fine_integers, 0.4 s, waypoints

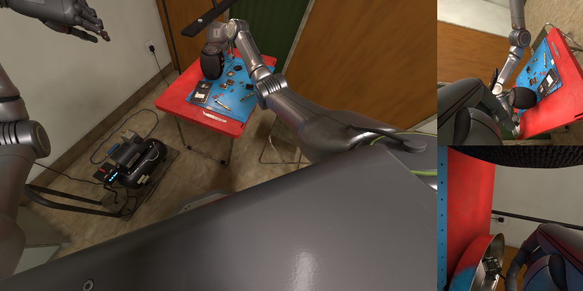R 1005 -328 74, 77 -39 -50, 46 89 2, 0, tips 21 47 128, 23 61 129, 8 53 77, -12 50 68, -26 49 62. L 731 152 263, 58 -31 -75, 36 93 -11, 11, tips 18 -35 148, 18 -77 150, 7 -52 88, -12 -48 78, -26 -46 71. Camera 120 -23 474, 49 -18 -85, -33 -94 0
100526,-32808,7405,5036,20456,-2697,0,2086,4659,12768,2261,6128,12941,784,5270,7693,-1227,4988,6832,-2598,4914,6199,73055,15246,26304,3964,24150,-3016,1121,1776,-3538,14845,1841,-7708,14998,732,-5170,8835,-1155,-4800,7835,-2559,-4633,7073

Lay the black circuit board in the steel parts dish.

100755,-32746,6254,5123,20668,-2599,0,2147,4957,12568,2328,5785,12732,781,5274,7687,-1245,5002,6803,-2556,4921,6210,73058,15240,26299,3962,24146,-3028,1121,1792,-3538,14850,1845,-7691,14999,726,-5233,8760,-1163,-4851,7777,-2500,-4658,7042
